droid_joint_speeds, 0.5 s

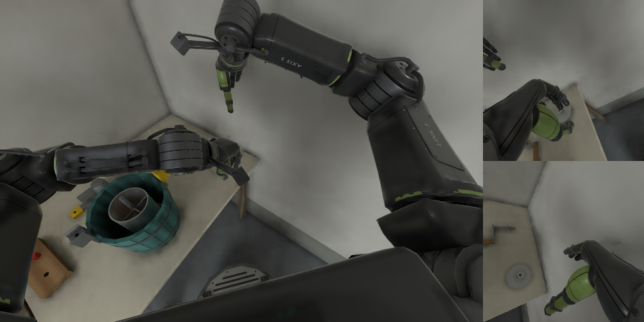R joints 94 26 -74 95 -120 93 -117, 555 -74 1149, 0 -1 -100, 100 0 0, 96, tips 15 -12 123, 21 106 124, 4 106 125, -13 107 122, -28 104 102. L joints 79 24 -83 126 48 -78 61, 383 -44 1026, 6 -3 -100, -76 65 -6, 29, tips 15 -25 124, 24 -68 125, 6 -69 125, -10 -40 66, -21 -39 59. Torso joints 472. Base. Camera 98 -16 1433, 60 -13 -79, -22 -98 0

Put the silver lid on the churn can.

[0.00, 0.00, 0.00, 0.00, 0.00, 0.00, 0.00, 0.00, 0.000, 0.000, 0.000, 0.000, 0.000, 0.000, 0.000, 0.000, 0.000, 0.000, 0.000, 0.000, 0.000, 0.000, 0.000, -0.17, -0.06, -0.08, -0.40, -0.22, 0.08, 0.07, 0.43, 0.000, 0.020, 0.000, 0.000, -0.020, 0.000, 0.000, -0.020, 0.000, 0.000, 0.000, 0.000, 0.000, 0.000, 0.000, 0.000, 0.000, 0.000, 0.002]
